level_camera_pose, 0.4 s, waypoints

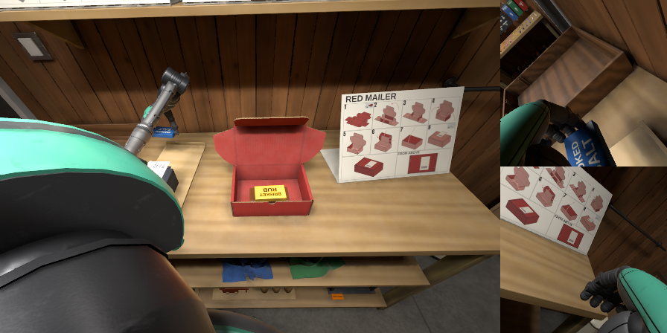R 479 398 82, 11 96 27, 37 -30 88, 72, tips 15 3 125, 21 90 126, 4 90 125, -12 91 122, -28 92 108. L -335 413 636, -3 100 1, 99 3 -14, 81, tips 16 0 125, 21 -96 126, 4 -96 125, -13 -95 121, -27 -92 108. Base. Head 40 42. Camera 1406, -2 69 72, 100 2 0
R620599270511596527537470588072t500500500i500500500m500500500r500500500l500500500 L416603409497600501599503486081t500500500i500500500m500500500r500500500l500500500 B500500500 E500500

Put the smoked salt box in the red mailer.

R620600270511596527537470588072l500499501 L416603409497600501599503487066t499489501i500504501m500503500r500503500l499497498 B513487610 E499500
